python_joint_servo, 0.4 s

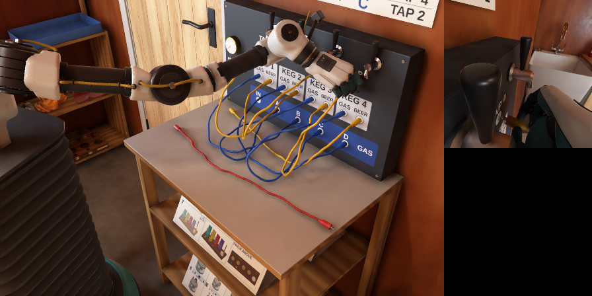R joints 63 48 35 -20 -64 93, 473 -830 250, 40 -38 -83, -45 -88 18, 2, tips 18 34 106, 18 57 108, 7 45 62, -10 43 56, -22 42 51. Torso joints 296. Base. Camera -508 -948 754, 73 37 -58, 43 -90 -4
arm.servo_j([1.096, 0.843, 0.609, -0.341, -1.122, 1.616])
arm.gripper.move(0.002)
arm.move_thumb(0.018, 0.034, 0.106)
arm.move_index(0.018, 0.057, 0.108)
arm.move_middle(0.007, 0.045, 0.062)
arm.move_ring(-0.010, 0.043, 0.056)
arm.move_little(-0.022, 0.042, 0.051)
torso.move(0.296)
base.move(0.000, 0.000, 0.000)

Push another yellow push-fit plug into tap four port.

arm.servo_j([1.170, 0.823, 0.510, -0.404, -1.064, 1.632])
arm.gripper.move(0.000)
arm.move_thumb(0.020, 0.053, 0.094)
arm.move_index(0.023, 0.038, 0.095)
arm.move_middle(0.007, 0.045, 0.063)
arm.move_little(-0.021, 0.042, 0.051)
